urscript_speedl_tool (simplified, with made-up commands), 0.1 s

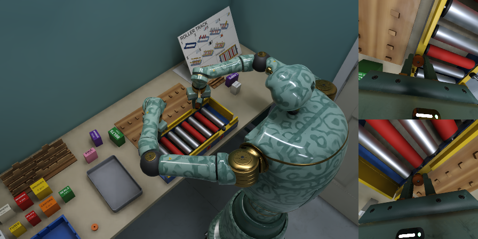R 108 1206 1039, -1 100 1, -98 0 -22, 25. L -93 1207 851, 0 100 0, 77 0 -64, 27. Base. Camera 2134, 1 79 62, 100 -1 0

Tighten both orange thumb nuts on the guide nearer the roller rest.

right: speedl(in_tool([0.000, 0.000, 0.000, 0.00, 0.00, 2.04]), a=5)
right: rq_move(204)
left: speedl(in_tool([0.000, 0.000, 0.000, -0.01, 0.01, 2.04]), a=5)
left: rq_move(207)
set_base([0.000, 0.000, 0.00])
